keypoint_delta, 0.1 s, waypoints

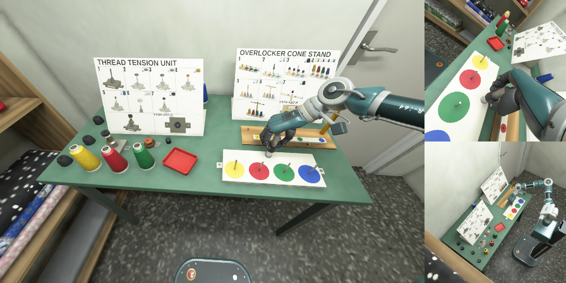R 212 411 340, 1 100 -2, -99 1 15, 20, tips 13 29 124, 24 63 125, 7 65 125, -10 43 56, -22 42 51. Base. Head 3 49. Camera 493, 0 75 66, 100 0 0

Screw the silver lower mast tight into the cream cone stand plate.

R500500499482501498515500506t504514496i499496499m500495498r500500500l500500500 B501500500
